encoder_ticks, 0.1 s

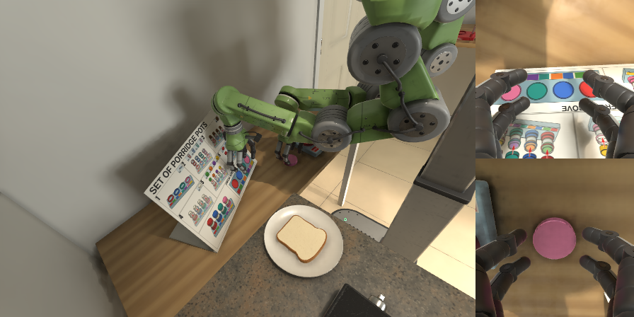R joints -53 -9 57 56 131 133 93, 339 144 41, 0 -1 -100, -1 100 -1, 60, tips 19 -38 147, 18 38 147, -18 37 147, -18 -38 147. L joints 24 -34 91 52 119 149 26, 401 338 114, -6 -3 -100, -35 94 0, 60, tips 19 38 146, 18 -38 146, -18 -37 146, -18 38 146. Torso joints 764. Base. Camera -73 696 673, 61 -43 -67, -69 -71 -17
1446,1950,2699,2688,3536,3563,3111,60,19,-38,147,18,38,147,-18,37,147,-18,-38,147,2316,1659,3082,2645,3402,3742,2344,60,19,38,146,18,-38,146,-18,-37,146,-18,38,146,764,0,0,2048

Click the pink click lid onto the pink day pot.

1446,1947,2697,2694,3540,3558,3115,60,19,-38,146,18,38,147,-18,38,146,-18,-38,146,2316,1660,3082,2644,3403,3742,2344,60,19,38,146,18,-38,147,-18,-37,146,-18,38,146,764,0,0,2048
